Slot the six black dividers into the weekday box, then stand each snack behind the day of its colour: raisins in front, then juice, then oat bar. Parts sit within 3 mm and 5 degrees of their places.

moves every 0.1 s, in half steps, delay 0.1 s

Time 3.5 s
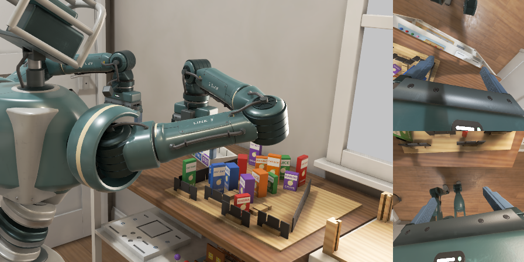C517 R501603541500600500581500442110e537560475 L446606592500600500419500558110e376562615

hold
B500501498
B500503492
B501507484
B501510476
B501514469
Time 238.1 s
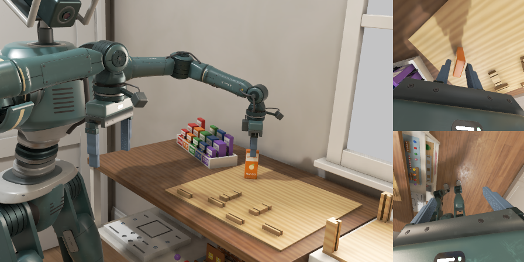C517 R457588486500600500460500408110e399543437 L555636635500600501492501400035e488563663

L500500500
hold
hold
hold
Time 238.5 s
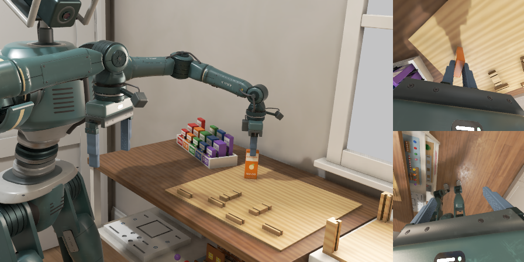C517 R457588486500600500460500408110e399543437 L555636635500600501492501400018e488563663

hold
L500472500
L500442500
L500420500
L497412503
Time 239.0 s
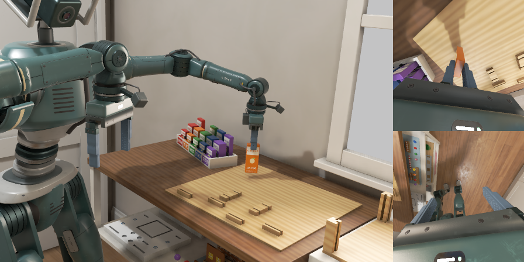C517 R457588486500600500460500408110e399543437 L555628635500600501492501400018e487562664

L491412518
L485422537500502500500
L473444563500516500500
L464466581500532500500
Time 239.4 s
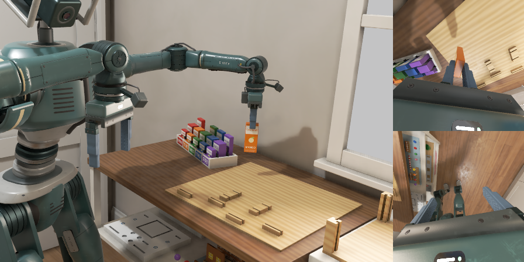C517 R457588486500600501460500408110e399543437 L552610643501600500488501401018e482557670

L458482593499538502500
L456486597499538502500
L456486599500538500500
L456488597502540501500
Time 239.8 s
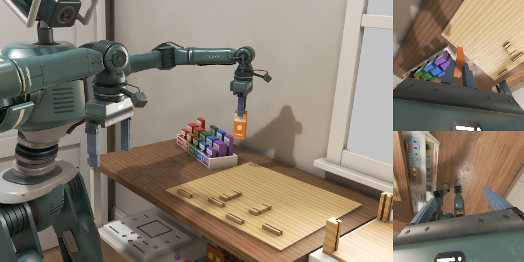C517 R457588486500600501460500408110e399543437 L544606661500600500464500407018e473559678

L456488597502540501500
L456488599500538500500
L456488599500538500500
L456486599500540500500e462516516
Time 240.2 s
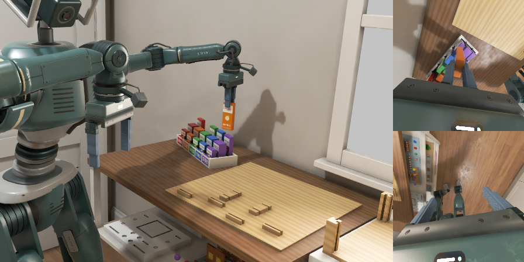C517 R457588486500600501460500408110e399543437 L535604682501600500439500421018e462561685

L456486599499540502500e468516512
R500500500 L456488599499538502500e476512508
L456488597502538501500e481506506
L458494593502538501500e484508503
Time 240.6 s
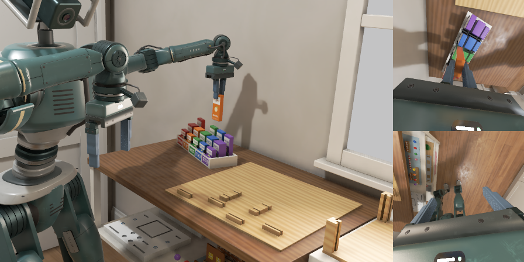C517 R457588486500600500460500408110e399544437 L524600706500600499417500444018e454564688

L464518581500530500500
L471546564500518500500
L484570539502508501500
L495580515
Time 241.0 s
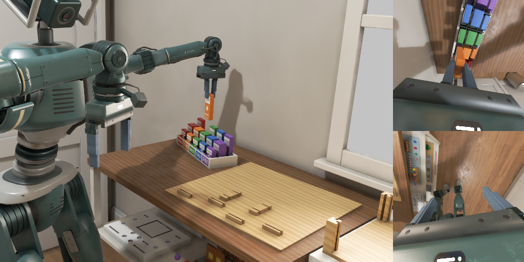C517 R457588486500600500460500408110e399544437 L518609719500600499409500458018e451566689

L499572504
L500556500
L500530500
L500510500
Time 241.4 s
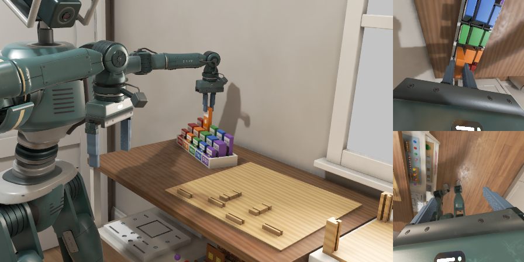C517 R457588486500600500460500408110e399544437 L518621720500600500409499458018e449567690

hold
hold
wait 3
L502518501
L503540499
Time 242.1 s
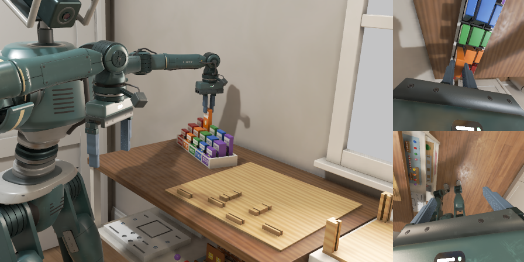C517 R456588486500600501460500408110e399544437 L518623720500600500409500458018e449567690

L503556499
L500558500
L500546500e503506497
L500532500
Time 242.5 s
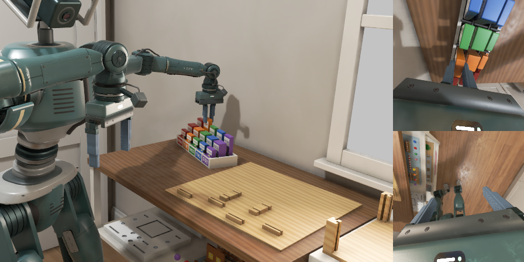C517 R457588486500600500460500408110e399544437 L518633720499600500410499457018e451566689

hold
L500504500
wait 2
L500500500500502500511
hold
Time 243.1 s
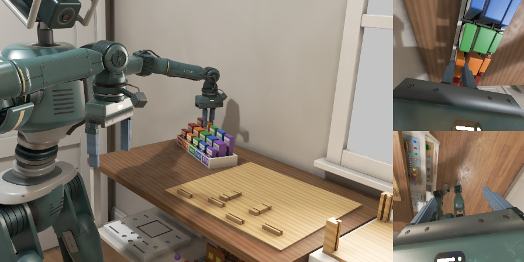C517 R457588486500600500460500408110e399544437 L518636720500600499410500457018e451567689

hold
hold
hold
hold
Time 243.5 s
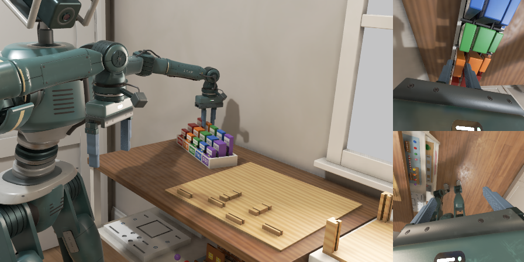C517 R457588486500600500460500408110e399544437 L518636720500600499409500458029e451567689

hold
L500472500
L498444499500500500540
L492426493
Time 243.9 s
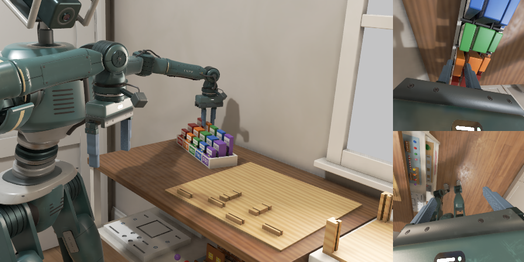C517 R457588486500600500460500408110e399544437 L518632720500600499409500458029e450567689

L482424485
L458444464e438518512
L433470444e412530513
L418488432e406536508
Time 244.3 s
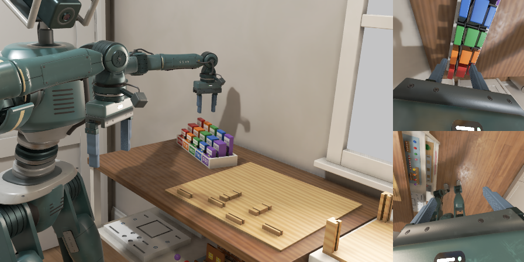C517 R457588486500600500460500408110e399544437 L512619714500600500409500458062e438570692

L415498429e406528502
L416502427e407508498
L419502430e410494495
L434502442e428490493
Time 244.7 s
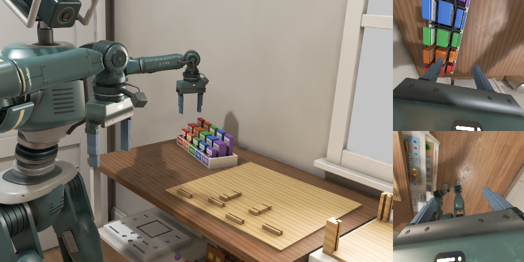C517 R457588486500600500460500408110e399544437 L494618699500600500409500458069e418573692

L454502458e449482494
L477502477
hold
hold
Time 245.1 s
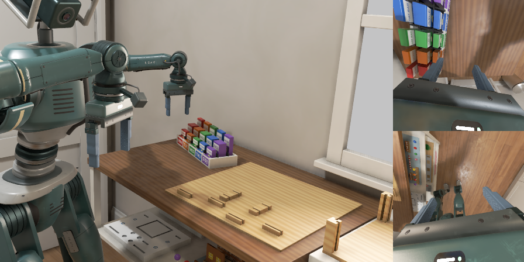C517 R456588486500600500460500408110e399544437 L485618692500600500409500458069e411571691

hold
hold
hold
hold
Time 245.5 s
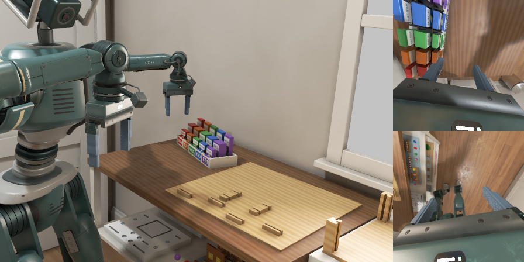C517 R457588486500600500460500408110e399544437 L486618692500600499409500458069e411571691

hold
hold
hold
hold
